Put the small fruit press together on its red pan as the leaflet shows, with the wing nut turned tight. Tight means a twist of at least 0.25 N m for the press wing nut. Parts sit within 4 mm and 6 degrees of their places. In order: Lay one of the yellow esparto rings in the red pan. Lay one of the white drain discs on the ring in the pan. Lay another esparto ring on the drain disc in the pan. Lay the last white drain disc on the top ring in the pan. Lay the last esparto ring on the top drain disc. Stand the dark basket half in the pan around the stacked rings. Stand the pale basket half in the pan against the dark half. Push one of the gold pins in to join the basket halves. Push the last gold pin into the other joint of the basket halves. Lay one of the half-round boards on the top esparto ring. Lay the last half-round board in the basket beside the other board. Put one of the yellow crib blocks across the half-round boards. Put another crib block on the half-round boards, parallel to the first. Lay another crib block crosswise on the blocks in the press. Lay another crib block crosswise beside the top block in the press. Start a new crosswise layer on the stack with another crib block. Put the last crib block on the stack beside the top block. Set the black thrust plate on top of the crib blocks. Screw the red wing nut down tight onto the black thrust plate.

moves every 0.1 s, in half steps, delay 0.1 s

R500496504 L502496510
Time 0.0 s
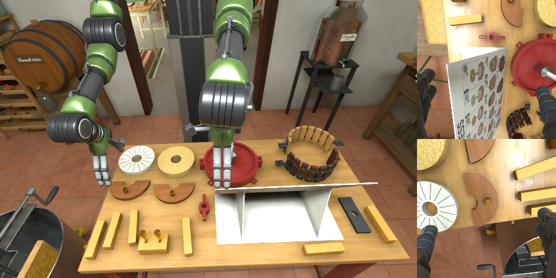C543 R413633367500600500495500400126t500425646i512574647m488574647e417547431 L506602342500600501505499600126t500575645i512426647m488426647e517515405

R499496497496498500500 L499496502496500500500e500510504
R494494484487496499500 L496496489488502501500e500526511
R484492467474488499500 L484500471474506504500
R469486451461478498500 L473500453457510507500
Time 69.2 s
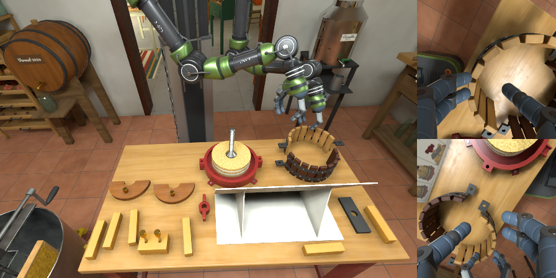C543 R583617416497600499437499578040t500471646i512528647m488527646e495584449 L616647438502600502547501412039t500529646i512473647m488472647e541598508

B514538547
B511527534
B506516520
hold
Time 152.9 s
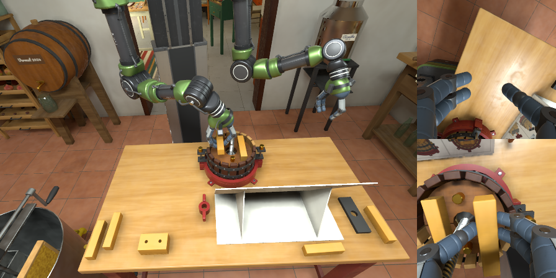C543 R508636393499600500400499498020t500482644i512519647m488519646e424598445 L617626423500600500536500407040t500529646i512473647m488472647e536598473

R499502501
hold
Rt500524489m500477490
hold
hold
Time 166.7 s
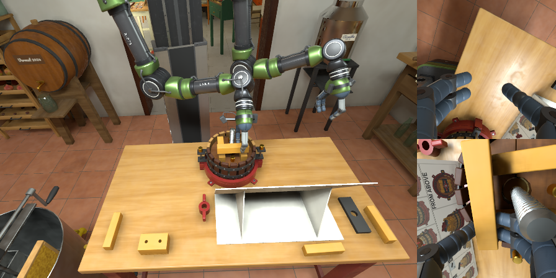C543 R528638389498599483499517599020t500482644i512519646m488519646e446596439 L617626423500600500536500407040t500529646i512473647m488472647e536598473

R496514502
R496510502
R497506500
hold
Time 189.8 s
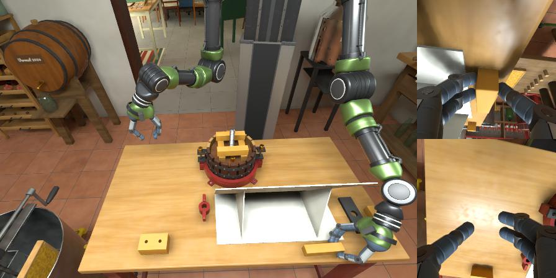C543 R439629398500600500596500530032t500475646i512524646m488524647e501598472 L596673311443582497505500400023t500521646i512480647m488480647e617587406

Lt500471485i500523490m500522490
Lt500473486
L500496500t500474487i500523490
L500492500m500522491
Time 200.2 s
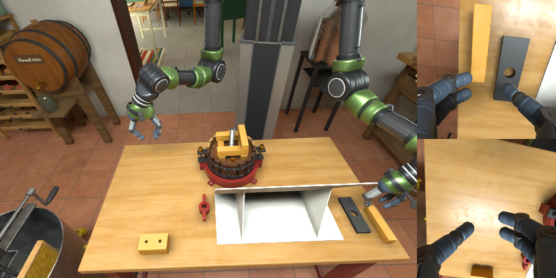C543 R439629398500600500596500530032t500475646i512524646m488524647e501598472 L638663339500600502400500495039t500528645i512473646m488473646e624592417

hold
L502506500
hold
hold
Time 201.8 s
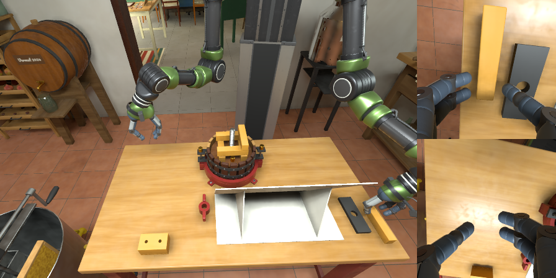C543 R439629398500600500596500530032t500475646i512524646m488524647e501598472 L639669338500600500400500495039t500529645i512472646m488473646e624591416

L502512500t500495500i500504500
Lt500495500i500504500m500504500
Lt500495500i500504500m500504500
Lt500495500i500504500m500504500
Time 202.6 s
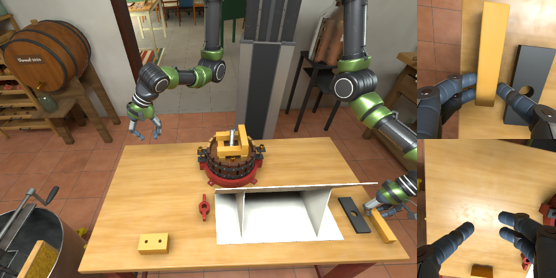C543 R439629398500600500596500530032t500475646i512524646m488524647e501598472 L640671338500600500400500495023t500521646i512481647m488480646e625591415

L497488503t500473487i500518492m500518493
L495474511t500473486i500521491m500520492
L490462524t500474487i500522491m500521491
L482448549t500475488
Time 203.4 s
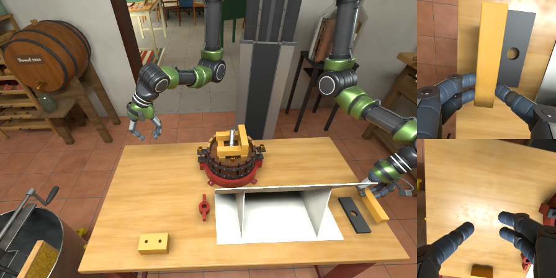C543 R439629398500600500596500530032t500475646i512524646m488524647e501598472 L632657355501600500400501495020t500517644i512481646m488480646e616597436

L425438612
L415436601
L405434591
L394434576
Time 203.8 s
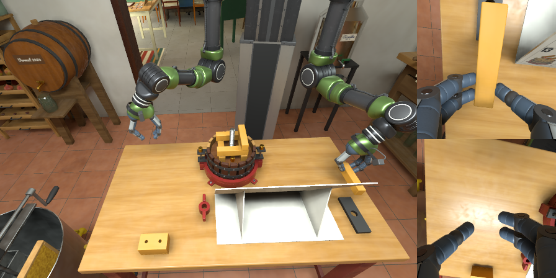C543 R438629398500600500596500530032t500475646i512524646m488524647e501598472 L618646373501600499400501496019t500517644i512481646m488480646e608598456

L384438565
L377440553
L372444546
L368444537
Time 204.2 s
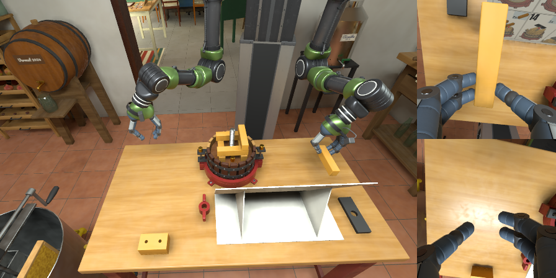C543 R438629398500600500596500530032t500475646i512524646m488524647e501598472 L596635384502600500400502496019t500517644i512481646m488480646e609597469

L366446530
L365446526
L363448525
L363446525
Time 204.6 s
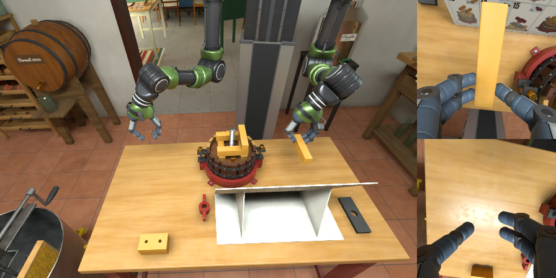C543 R438629398500600500596500530032t500475646i512524646m488524647e501598472 L572626388502600500400502496019t500517644i512481646m488480646e616597466

L360446527t500476489i500523490m500522491
L362444529
L363446532
L364446536
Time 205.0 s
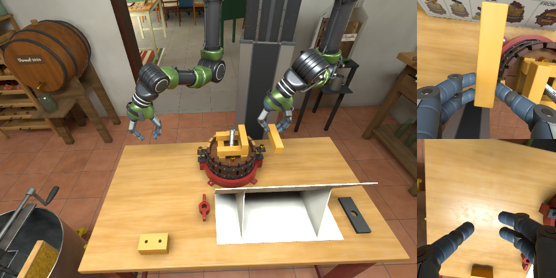C543 R438629398500600500596500530032t500475646i512524646m488524647e501598472 L548616393502600500400502496020t500517644i512481646m488480646e614598454

L366448538
L366458545
L372476548501502502500
L384510549
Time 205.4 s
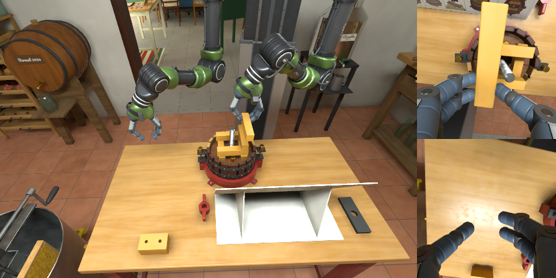C543 R438629398500600500596500530032t500475646i512524646m488524647e501598472 L524609401502600500400502496020t500517644i512481646m488480646e601598443

L401544545
L428576535
L453590524
L476582513
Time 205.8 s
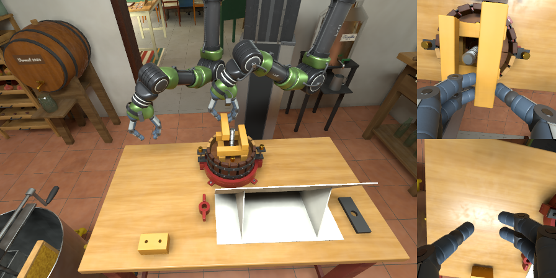C543 R438629398500600500596500530032t500475646i512524646m488524647e501598472 L509620407502600501400502497020t500517644i512481646m488480646e597597443

L490562506
L498534501
hold
hold
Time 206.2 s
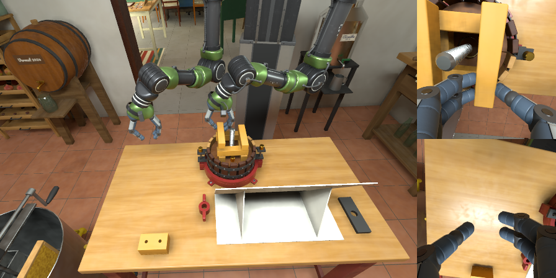C543 R438629398500600500596500530032t500475646i512524646m488524647e501598472 L508628408501600501400501497020t500517644i512481646m488480646e599598444

hold
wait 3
L506498501
hold
hold
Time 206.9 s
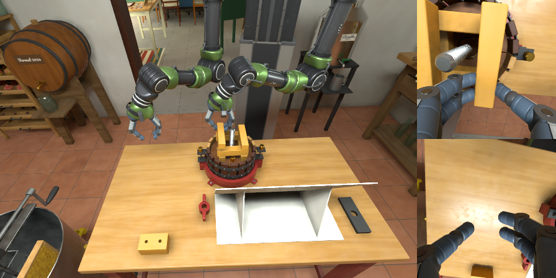C543 R438629398500600500596500530032t500475646i512524646m488524647e501598472 L508628408501600501400501497020t500517644i512481646m488480646e600598444

hold
Lt500477490
hold
hold
L501500502498500500500
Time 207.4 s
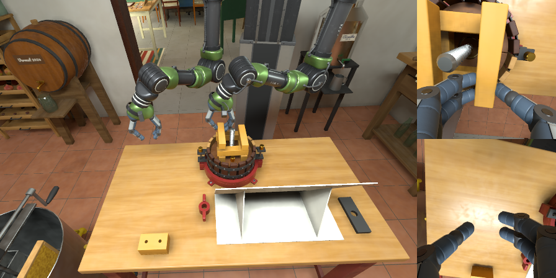C543 R438629398500600500596500530032t500475646i512524646m488524647e501598472 L508628408501600501400501497020t500518644i512481646m488481646e600598444

L500502502497498497500
L500504500495498495500
L500506500497498493500
L502510500
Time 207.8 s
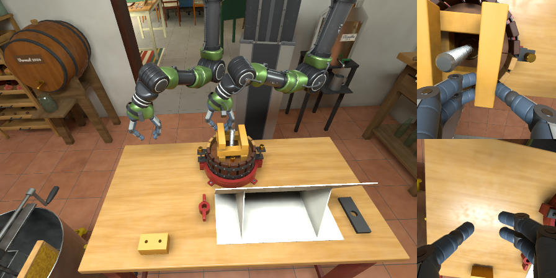C543 R438629398500600500596500530032t500475646i512524646m488524647e501598472 L508629408503600499400503496020t500518644i512481646m488481646e599598444

L502514500499500498500
L503514503
L503510503
hold
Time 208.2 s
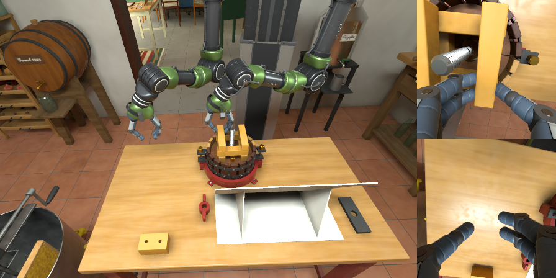C543 R438629398500600500596500530032t500475646i512524646m488524647e501598472 L508631407505600498400504496020t500518644i512481646m488481646e599598444

hold
hold
L502500500t500482493i500518493m500517493
Lt500494498i500506498m500506498
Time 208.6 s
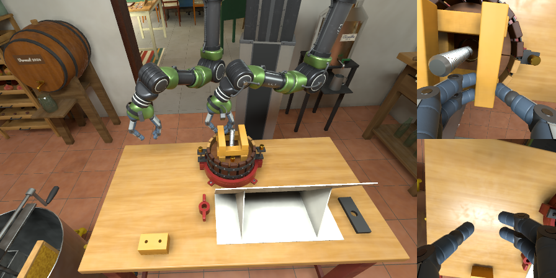C543 R438629398500600500596500530032t500475646i512524646m488524647e501598472 L508631407504600498400504496020t500518644i512481646m488481646e599598444

Lt500501500i500499500m500499500
Lt500502500i500498500m500498500
Lt500503500i500497500m500497500
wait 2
Lt500502500i500499500
L501496502t500502500i500499500m500499500
L501488502t500503500i500499500
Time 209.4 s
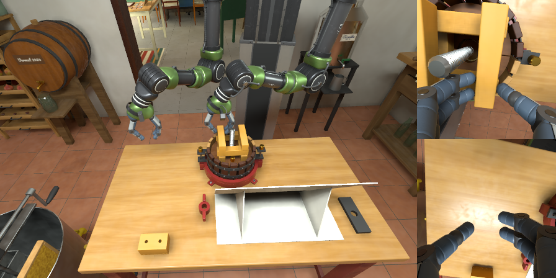C543 R438629398500600500596500530032t500475646i512524646m488524647e501598472 L508632407504600498400504496029t500523645i512477646m488477646e599598444

L501476502t500502501
L504450501
L509426496
L526406487
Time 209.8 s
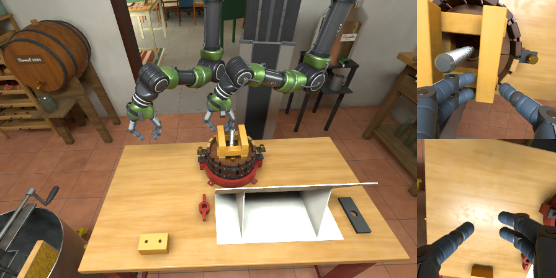C543 R438629398500600500596500530032t500475646i512524646m488524647e501598472 L508626407504600498400504496032t500525645i512476646m488476646e597597443

L547404476
L576422458
L599448445
L618476435502500500500
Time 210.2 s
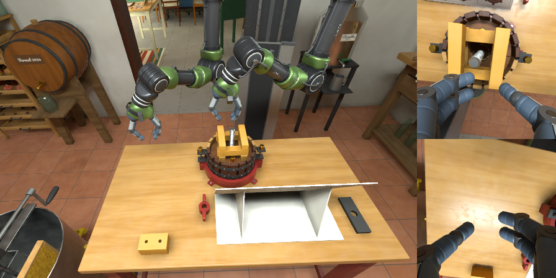C543 R438629398500600500596500530032t500475646i512524646m488524647e501598472 L517611402504600498400504496032t500525646i512476646m488476646e598597442

L625498431
L630514428
L630522428500500500500
L628524427
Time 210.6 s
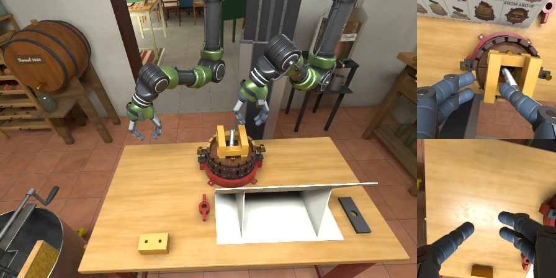C543 R438629398500600500596500530032t500475646i512524646m488524647e501598472 L539610389503600499400503496032t500525646i512476646m488476646e607598445

L628526427
L628526427500500500500
L628528427
L628528427
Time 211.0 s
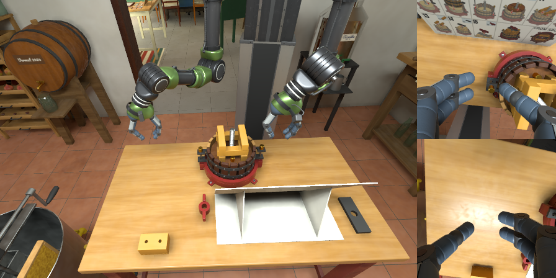C543 R438629398500600500596500530032t500475646i512524646m488524647e501598472 L562615376502600499400502496032t500525646i512476646m488476646e609598447

L628528427
L630526428498500500500
L630526428496500501500
L628526427492500500500
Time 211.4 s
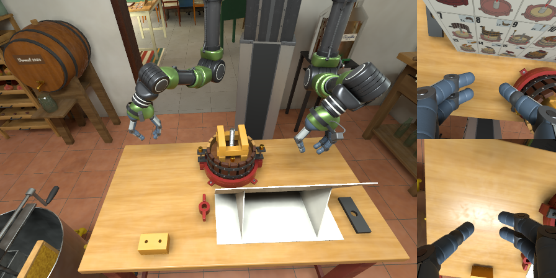C543 R438629398500600500596500530032t500475646i512524646m488524647e501598472 L584619363501600499400501496032t500525646i512476646m488476646e610598442

L627528429488500499500
L627530429488500499500
L623534430490500500500t500504500i500495500m500496500
L612538436498500500500t500513500i500487500m500487500
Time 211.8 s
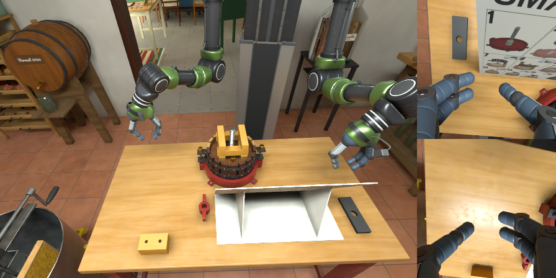C543 R438629398500600500596500530032t500475646i512524646m488524647e501598472 L607625350500600493400499496032t500525646i512476646m488476646e613597434

L597542445507500497500t500513500i500487500m500487500
L571538459513500499500
L545530474513500499500
L521516489i500498500
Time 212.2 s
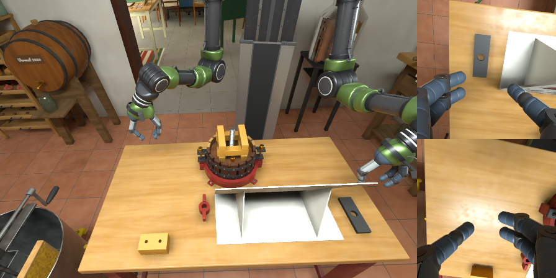C543 R439629398500600500596500530032t500475646i512524646m488524647e501598472 L623632341499600497400499496057t500538646i512463647m488464646e618594423

Lt500501500
L502498500500500498500
L500498502
hold
